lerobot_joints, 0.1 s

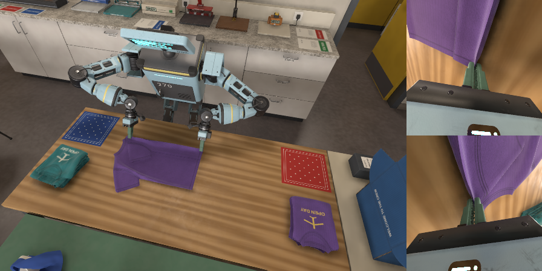R joints 124 44 -122 137 41 -74 16, 423 -185 823, 48 -1 -88, 88 -1 48, 4. L joints 83 66 -77 140 38 -80 -15, 420 261 824, 48 0 -88, -88 0 -48, 4. Torso joints 390. Base. Camera 1240 407 1865, -66 -11 -74, -21 98 4
{"right_j1.pos": 123.6, "right_j2.pos": 44.4, "right_j3.pos": -122.3, "right_j4.pos": 137.4, "right_j5.pos": 40.9, "right_j6.pos": -73.9, "right_j7.pos": 16.1, "right_grip.pos": 4, "left_j1.pos": 82.6, "left_j2.pos": 66.1, "left_j3.pos": -77.3, "left_j4.pos": 139.7, "left_j5.pos": 38.0, "left_j6.pos": -79.7, "left_j7.pos": -14.6, "left_grip.pos": 3, "t1.pos": 389.7, "forward.pos": 0.0, "left.pos": 0.0, "turn_left.pos": 0.0}

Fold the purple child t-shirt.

{"right_j1.pos": 123.7, "right_j2.pos": 44.4, "right_j3.pos": -122.2, "right_j4.pos": 137.3, "right_j5.pos": 41.5, "right_j6.pos": -73.8, "right_j7.pos": 15.8, "right_grip.pos": 5, "left_j1.pos": 82.8, "left_j2.pos": 66.0, "left_j3.pos": -77.2, "left_j4.pos": 139.6, "left_j5.pos": 38.6, "left_j6.pos": -79.9, "left_j7.pos": -14.7, "left_grip.pos": 5, "t1.pos": 389.6, "forward.pos": 0.1, "left.pos": -0.2, "turn_left.pos": 0.0}
